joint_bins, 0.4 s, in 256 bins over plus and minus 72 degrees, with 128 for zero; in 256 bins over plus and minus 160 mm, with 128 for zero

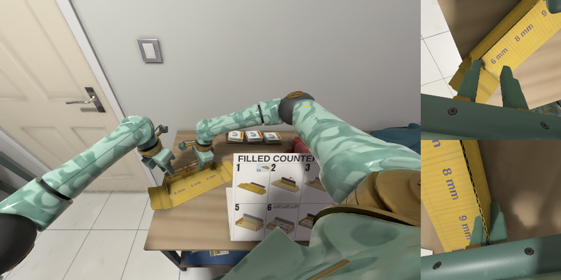R joints 92 44 -110 93 108 -68 -18, 506 -222 40, 3 17 -99, 100 -10 2, 1. L joints 79 -2 -74 69 106 -107 39, 502 -84 123, -3 -18 -98, -88 -47 11, 28. Torso joints 318. Base. Head -33 42. Camera 144 -45 561, 63 -41 -67, -54 -84 0

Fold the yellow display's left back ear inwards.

128 128 128 128 128 128 128 0 127 113 132 107 119 131 71 66 128 128 128 128 128 128
